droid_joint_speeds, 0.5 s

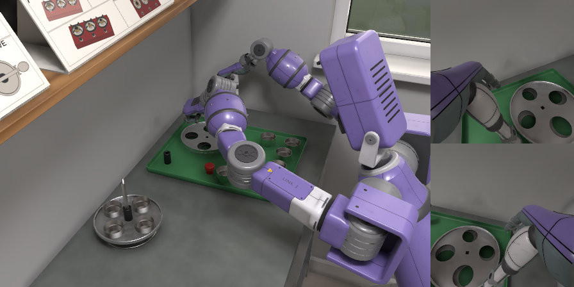R joints 116 36 -38 51 66 -82 12, 711 -296 148, -1 34 -94, 100 -1 -2, 67, tips 15 -9 124, 15 102 125, 6 44 74, -10 40 66. L joints 131 -1 -78 52 63 -72 71, 698 -113 147, 4 -34 -94, -99 -16 1, 66, tips 15 9 124, 15 -101 125, 6 -44 74, -10 -40 66. Torso joints 308. Base. Camera -8 983 952, 42 -71 -57, -86 -51 0

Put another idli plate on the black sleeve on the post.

[-0.19, -0.08, -0.01, -0.15, -0.02, 0.28, -0.14, 0.31, 0.000, 0.000, 0.000, 0.000, 0.000, 0.000, 0.000, 0.000, 0.000, 0.000, 0.000, 0.000, -0.15, -0.03, -0.24, -0.14, 0.03, 0.31, 0.00, 0.31, 0.000, 0.000, 0.000, 0.000, 0.000, 0.000, 0.000, 0.000, 0.000, 0.000, 0.000, 0.000, -0.001, 0.000, 0.000, 0.000]
